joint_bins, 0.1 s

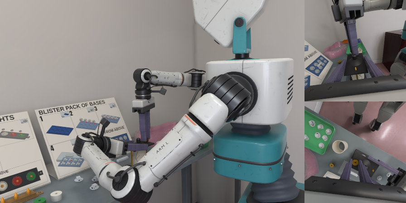R joints 89 16 -82 86 -91 98 60, 472 -34 128, 0 0 -100, -18 98 0, 24. L joints 39 26 -34 77 -67 79 -77, 479 14 107, -16 -95 -26, -99 17 0, 72. Torso joints 365. Base. Camera -132 840 439, 54 -83 -15, -84 -54 -4

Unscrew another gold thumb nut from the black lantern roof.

128 128 128 128 128 128 87 20 128 128 128 128 128 128 128 123 128 128 128 128
